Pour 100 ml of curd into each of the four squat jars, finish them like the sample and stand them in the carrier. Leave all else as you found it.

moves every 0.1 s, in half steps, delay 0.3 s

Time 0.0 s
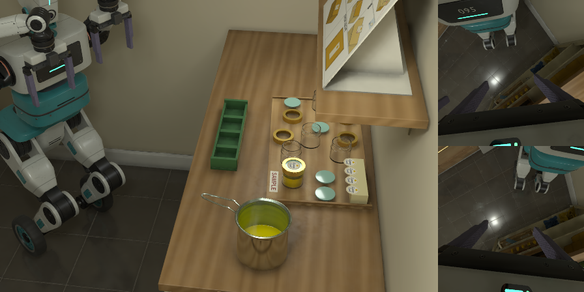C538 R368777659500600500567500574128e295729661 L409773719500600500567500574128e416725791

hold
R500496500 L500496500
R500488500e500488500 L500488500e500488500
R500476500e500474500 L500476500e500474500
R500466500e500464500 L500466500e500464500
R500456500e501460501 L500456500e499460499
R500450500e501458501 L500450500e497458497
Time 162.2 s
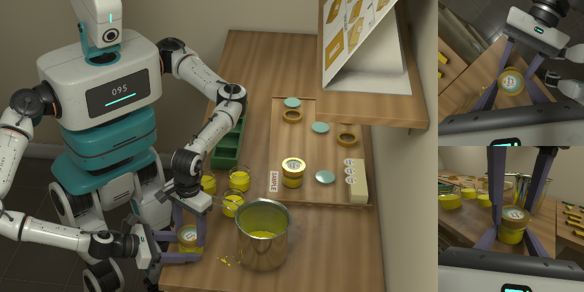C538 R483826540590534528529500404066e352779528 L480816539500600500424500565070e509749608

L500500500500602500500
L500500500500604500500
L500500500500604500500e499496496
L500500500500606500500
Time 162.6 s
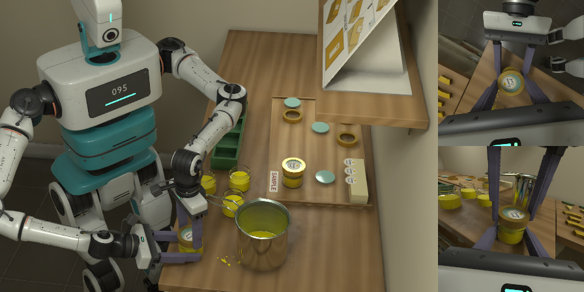C538 R483826540590534527529500404066e352779528 L480816539500600500477500597070e509749608

L500500500500606500500
L500500500500604500500
L499500499500604500500e499492499
L499500499500606500500
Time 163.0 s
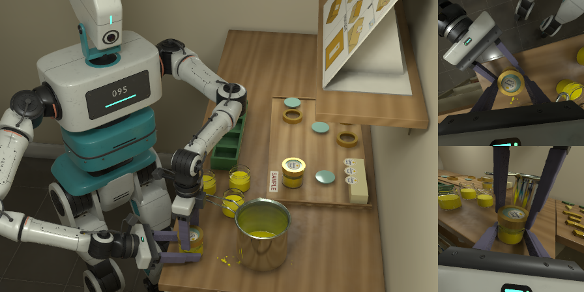C538 R483826540590534527529500404066e352779528 L480816539500600500545500589070e509749608

L500500500500606500500
L500500500500604500500
L500500500500604500500e500498500
L499500499500606500500
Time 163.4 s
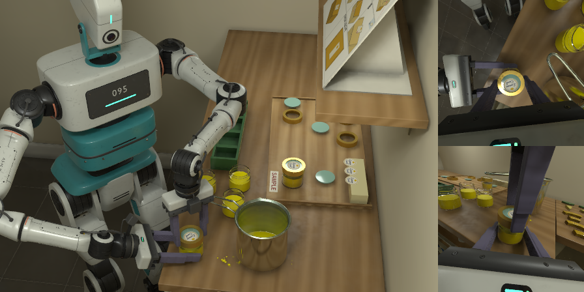C538 R483826540590534527529500404066e352779528 L480816539500600500595500530070e509749608

L499500499500606500500
L500500500500604500500
L499500501500604500500e503496503
L499500501500598500500
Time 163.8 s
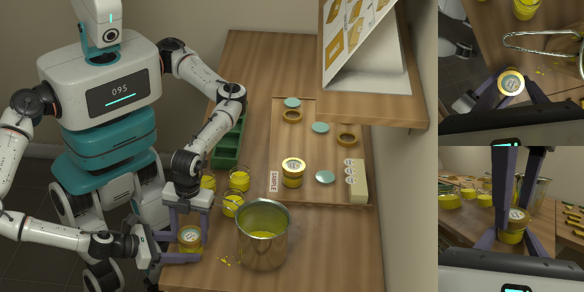C538 R483826540590534527529500404066e352779528 L480816539500600500588500452070e509749608

L500500500501560501500
L500500500501520501500
L500500500500504500500
hold
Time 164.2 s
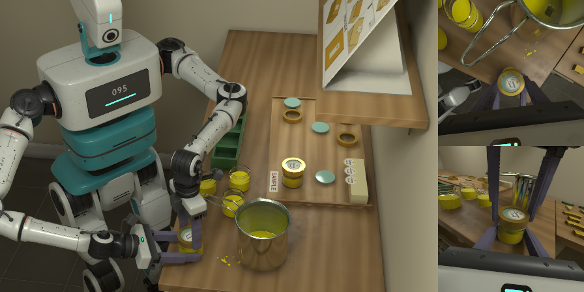C538 R483826540590534527529500404066e352779528 L480816539500600500541500409070e509749608

hold
L500500500500514500500
L500500500500528500500
L500500500500532500500
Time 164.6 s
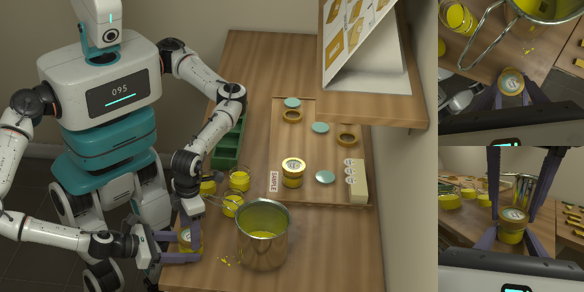C538 R483826540590534527529500404066e352779528 L480816539500600500538500408070e509749608

L500500500500532500500
L500500500500532500500
L500500500500532500500
L500500500500532500500e499492496
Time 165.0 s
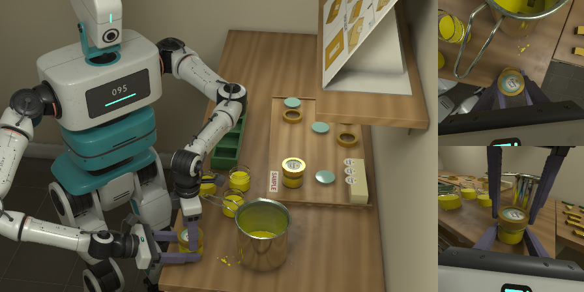C538 R483826540590534527529500404066e352779528 L480816539500600500518500402070e509749608

L500500500500534500500
L500500500500534500500
L500500500500532500500
L500500500500532500500
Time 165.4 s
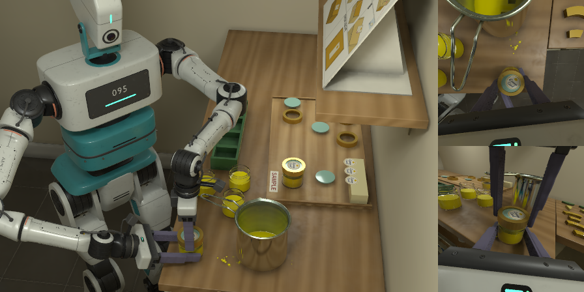C538 R483826540590534527529500404066e352779528 L480816539500600500492500400070e509748608

L499500501500534500500
R500500500500500500500 L500500500500498500500
hold
hold
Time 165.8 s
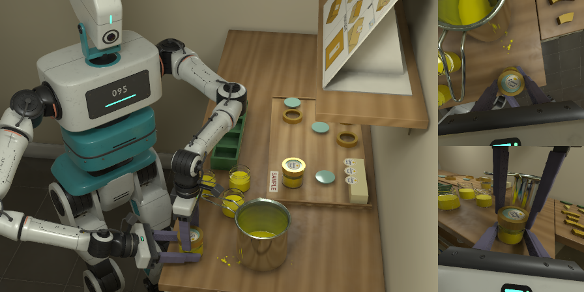C538 R483826540591534525527500404067e351779528 L480816539500600500471500404070e509749608

hold
hold
hold
hold
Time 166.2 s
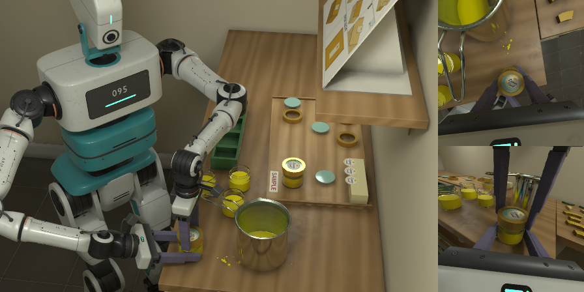C538 R483826540590534528529500404066e352779528 L480816539500600500475500403070e509749608

hold
R500500497500506500522
hold
R500500497500504500500
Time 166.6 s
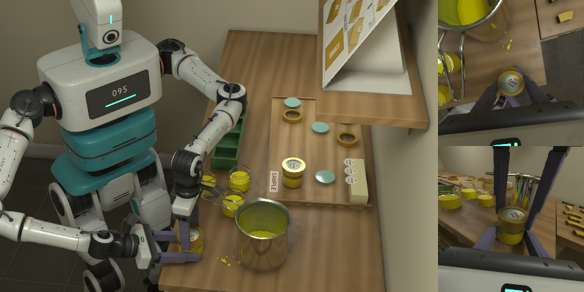C538 R483826540590534527529500404066e352779528 L480816539500600500475500403070e509749608

hold
hold
hold
hold
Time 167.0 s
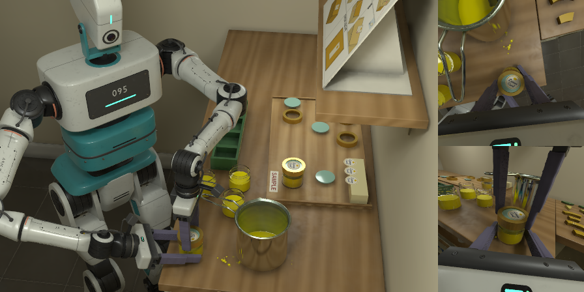C538 R483826540590534527528500404088e352779528 L480816539500600500477500403070e509749608

hold
hold
L500486500
L500468500
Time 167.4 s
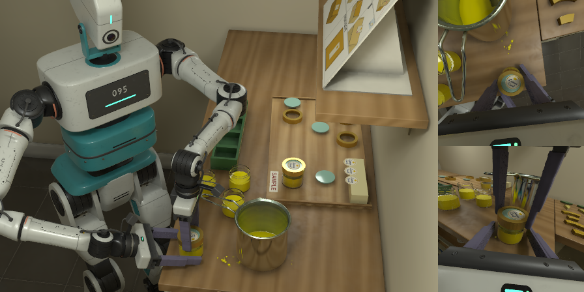C538 R483826540590534526527500404088e352779528 L480816539500600500477500403070e509749608

L499448501
L500432503500498500500
R489496497 L502418507
R473490493 L503408511500496500500e502448507
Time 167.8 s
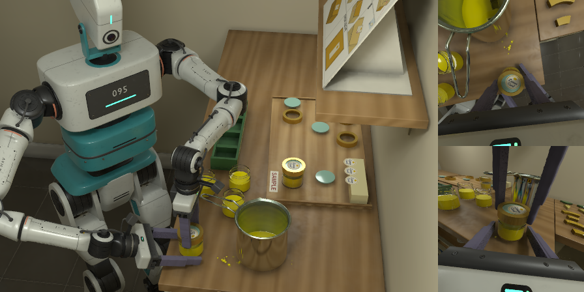C538 R484826540590534526527500404088e352779528 L480810539500600500477500403070e510746608

R457484489 L506402517500494500500e504446513
R449480487500500500504 L509402522500494500500e507450518
R446480498500500500500 L513408532500492500500e513452524
R448480516 L516418544500488500500e520454531
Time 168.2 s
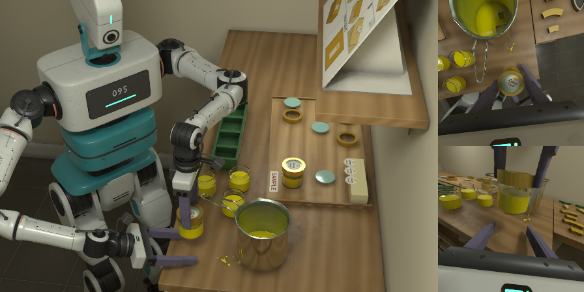C538 R476824538590534525527500404088e346777528 L481788542500600500481500402070e510736610

R454480545500504500500 L524448565500484500500e541458553
R459482569500506500500 L533480584501478501500e556476568
R462482583499504499500 L540496594501474501500e562496577
R460484584500504500500 L538502595501474501500e558504581
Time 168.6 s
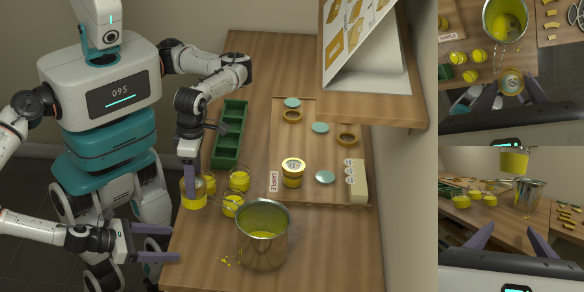C538 R466820542591535524525500403092e335772531 L485774551500600499489499401070e516726618

R462484583500506500500 L537506594503476500500e551506583
R463484578 L537512594503476500500e545508585
R470488563500502500500 L538518593501474501500
R480492544 L537524591501474501500
